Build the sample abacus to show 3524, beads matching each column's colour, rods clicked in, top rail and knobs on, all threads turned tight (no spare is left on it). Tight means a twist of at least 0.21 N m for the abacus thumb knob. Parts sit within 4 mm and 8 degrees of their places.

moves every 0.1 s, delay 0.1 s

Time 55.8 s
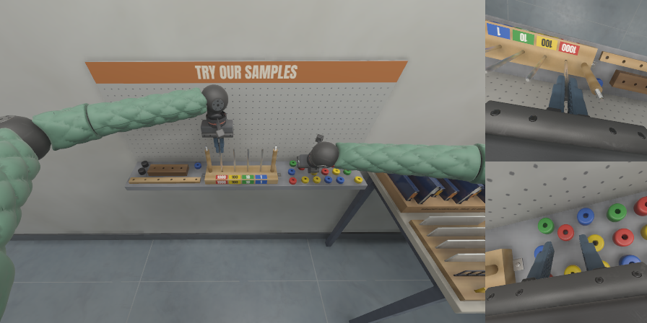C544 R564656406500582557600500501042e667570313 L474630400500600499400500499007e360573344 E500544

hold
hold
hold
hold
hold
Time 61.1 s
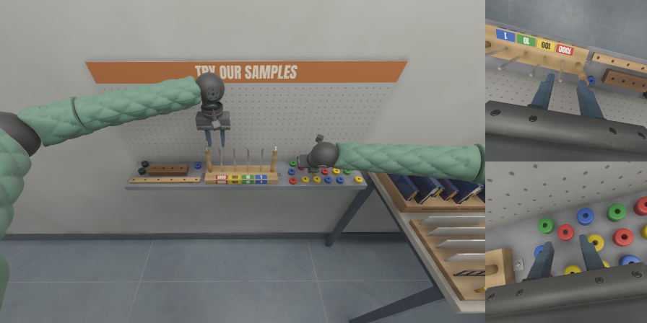C544 R564656406500582557600500501042e667570313 L472618395500600500400500500038e357570343 E500544

L481497472503516500500
L484504486504526501500
L486511497505533502500
L487514502506536503500e489501491
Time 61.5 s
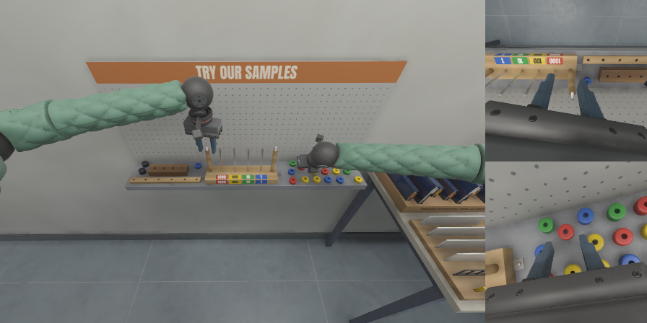C544 R565656406500582557600500501042e668570313 L465617386500600506404498528038e349568336 E500544

L487515504507537503500
L487513504507538504500
L486514504508538505500
L486513504508537506500e491500491
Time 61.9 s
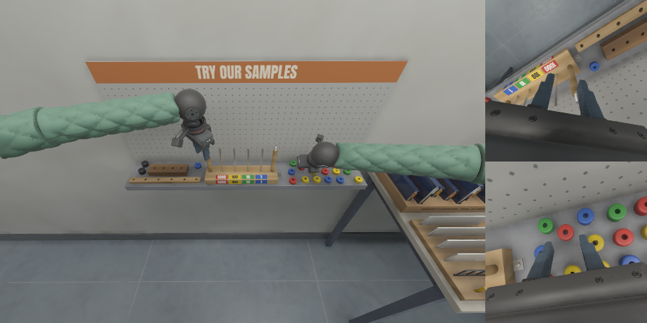C544 R564656406500582557600500501042e667570313 L460623388500599514428490569038e343568331 E500544

L487514504507538507500e492499492
L487513505507537508500e491497492
L487514506508537509500
L486514506508537510500
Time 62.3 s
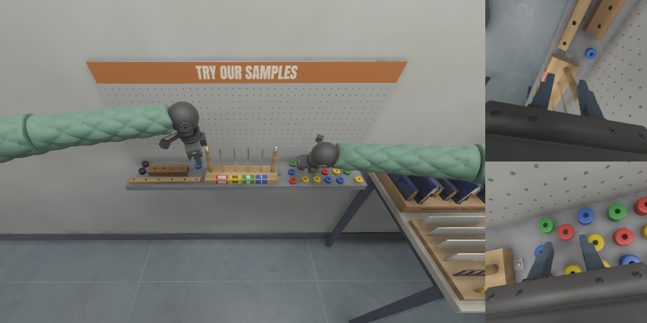C544 R565656406500582557600500501042e667570313 L454630390501597525482475595038e339567327 E500544

L486513506508537511500
L487513505508537511500
L488513505508536512500e494495494
L488514506509536513500
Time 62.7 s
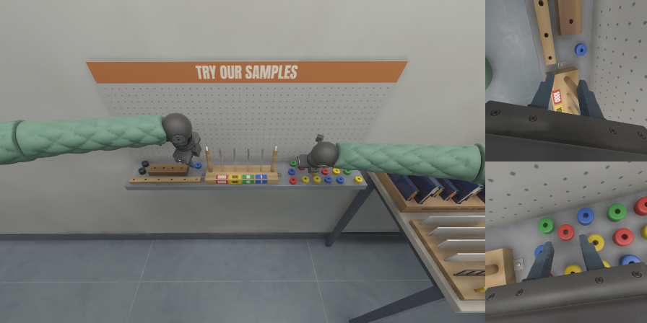C544 R565656406500582557600500501042e667570313 L449637393503594535537466587038e334566322 E500544

L489513506509535514500
L488513505509535515500
L488512505509535516500
L488513505509535516500e498495497
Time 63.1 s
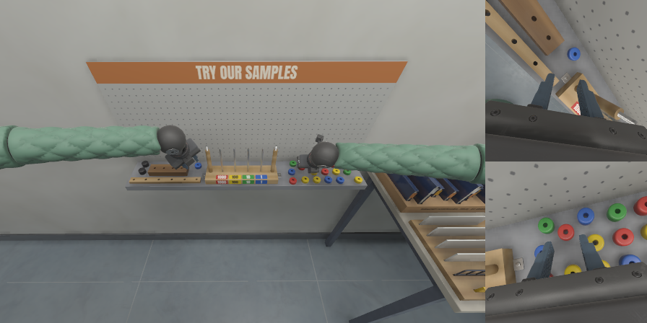C544 R565656406500582557600500501042e667570313 L444643396504589545581470551038e331564319 E500544

L489513506509533517500e500494500
L490513507509532517500
L496514515508528516500
L502516524507522513500
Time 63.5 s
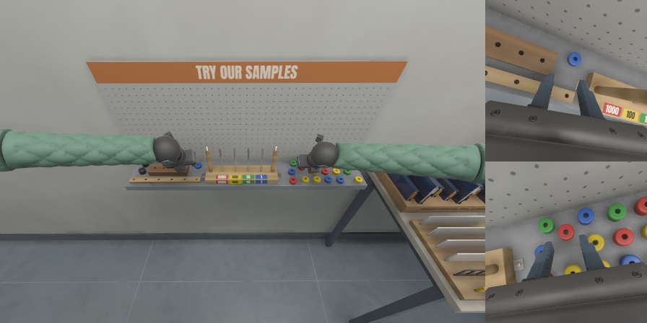C544 R565656406500582557600500501042e668570313 L440649400507584554599489504038e329562317 E500544

L509515531504513508500
L512512532502506504500
L511507525
L507503516
